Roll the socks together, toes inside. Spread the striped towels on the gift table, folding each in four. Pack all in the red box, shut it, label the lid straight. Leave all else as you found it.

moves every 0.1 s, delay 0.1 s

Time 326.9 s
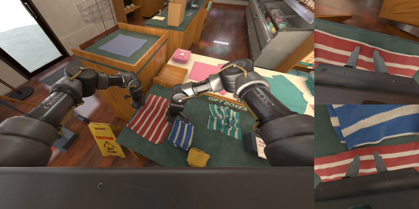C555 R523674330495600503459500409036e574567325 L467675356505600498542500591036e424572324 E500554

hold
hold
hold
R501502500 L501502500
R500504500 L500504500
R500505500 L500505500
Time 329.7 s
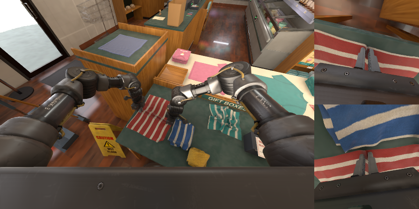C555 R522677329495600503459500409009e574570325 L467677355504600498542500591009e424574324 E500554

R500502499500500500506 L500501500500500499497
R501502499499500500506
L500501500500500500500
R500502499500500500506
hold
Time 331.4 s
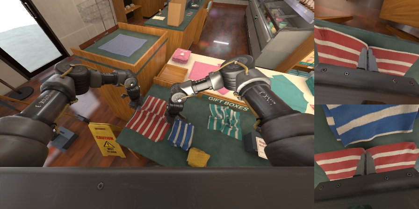C556 R520670327495600502458500409002e573563326 L465670353505600498542500591003e417568324 E500554

R493466483 L493466483
R492465483 L493465482
R492467480 L491467479
R490467479 L490466478
R490469478 L489469477
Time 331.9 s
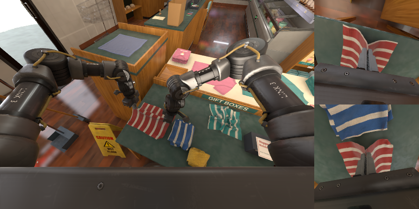C555 R516652319495600502458500409002e571550327 L461652345505600498541500591003e407555323 E500554

R489470477 L490470477e482472494
R489472476499500500500 L489472476498500501500e487468494
R489473475498500501500 L488473474497500501500e488471493
R488475472497500501500 L487475471496500501500
R487476473497500501500 L487476472497500501500e487478491
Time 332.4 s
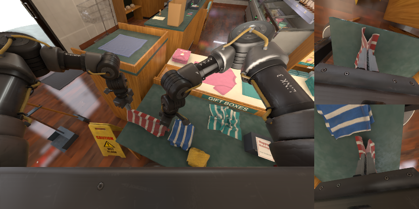C555 R511637308495600502458499409002e565539326 L456637334504600497541501591003e398543320 E500554

R489482476497500501500 L489481476497500501500e492475492
R492488483 L492487482e496481494
R496494491 L496493490
hold
hold
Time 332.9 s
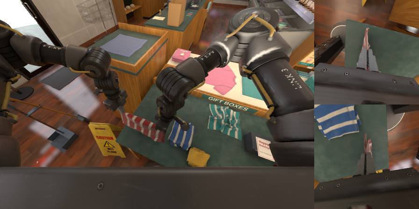C555 R506627297493600498458495409002e559533326 L450627322503600493541505591003e394534316 E500554

hold
hold
hold
hold
hold
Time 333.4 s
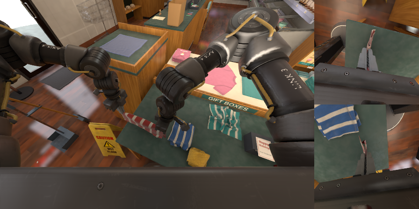C555 R506627297493600498458495409002e559533325 L450627322503600493541505591003e393534316 E500554

hold
hold
hold
hold
hold
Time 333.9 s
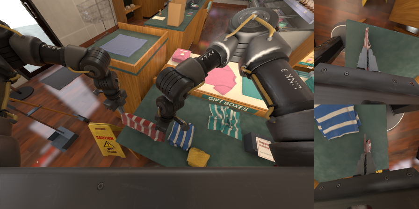C555 R506628297493600498458495409002e559533325 L450627322503600493541505591003e393534316 E500554

hold
hold
hold
hold
hold
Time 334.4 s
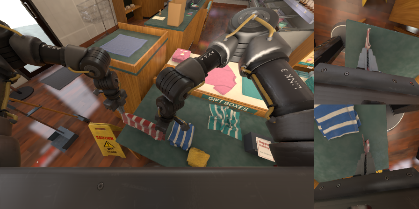C555 R506628297493600498458495409002e559533325 L450627322503600493541505591003e393534316 E500554

hold
R500485500 L500485500
R500466500 L500466500
R500432500e516442483 L501432500
R500420498e520433476 L501420498e498440477
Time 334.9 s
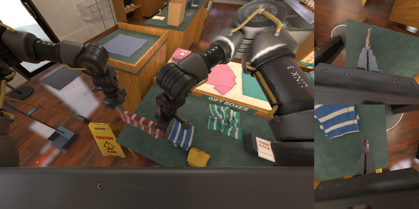C556 R506622297493600498458495409002e560528324 L450622322503600493541505591003e393530314 E500554

R501479498e505481493 L501479498e505473492
R501557498e486547516 L501556498e510528515
R500581502e481568522 L499582502e509551523
R498553507499500500500e489544512 L498555507
R499521503 L498522502
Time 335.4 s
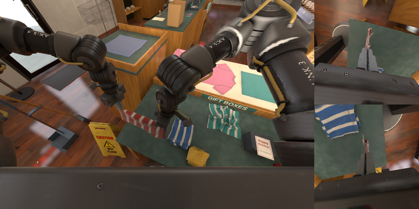C555 R506618298493600498458495409002e559528327 L450618323502600493541505591003e394526317 E500554

R501506494
hold
hold
L500502503
hold
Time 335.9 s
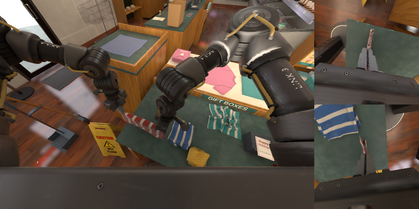C555 R506627297493600498458495409002e559533327 L450627323503600494541504591003e394530317 E500554

hold
R500499499 L500500499
R500500500 L501500501
hold
hold
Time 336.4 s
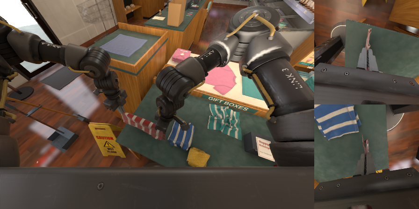C555 R506627297493600498458495409002e559533326 L450627323503600493541505591003e395531317 E500554

hold
hold
R500499499 L500500499
hold
L500500500
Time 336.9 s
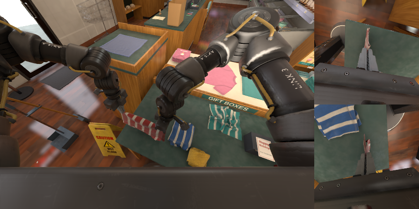C555 R506627298493600498458495409002e559533325 L450628323503600493541505591003e395531316 E500554

hold
hold
hold
hold
hold
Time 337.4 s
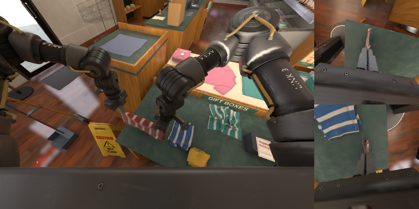C555 R506627298493600498458495409002e559533325 L450628323503600493541505591003e395531316 E500554

R502507504499500501500 L502506504499500501500
R504514508498500501500 L504514508498500501500
R507522514496500501500 L506522514496500502500
R509525518496500502500 L509525518496500502500
R510527521496500502500 L510527521497500502500
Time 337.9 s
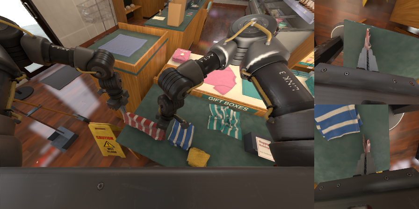C555 R507632300492600495459492409002e563538326 L451632326502600490541508591003e398534319 E500554

R511526522 L511526522498500501500
R511525522498500501500 L510525522498500501500
R510524523498500501500 L510524523498500501500
R511524525498500502500 L511524524498500501500
R511524525498500502500e513514499 L512524525498500501500
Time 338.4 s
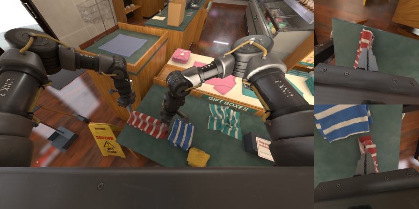C555 R512645311490599490459486410002e573550327 L456645337499599485541514590003e410545324 E500554

R512524524498500501500 L511524524e532517506
R511523524 L511524524499500501500e533517506
R511523524 L510524524
R511526523500500501500 L511526523
R511523525 L512522526
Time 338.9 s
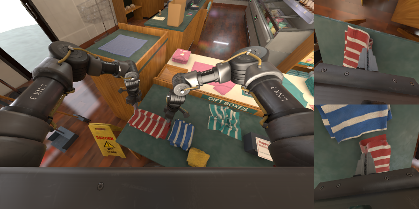C555 R518658323489598487459483410002e577557326 L462658349498598481541518589003e426554327 E500554

R511525524 L512525525e536531497
R511526524 L511527524e540537495
R510526521 L509527521e544540491
R507522516 L507523515e540536488
R505516511 L505516510e533527489
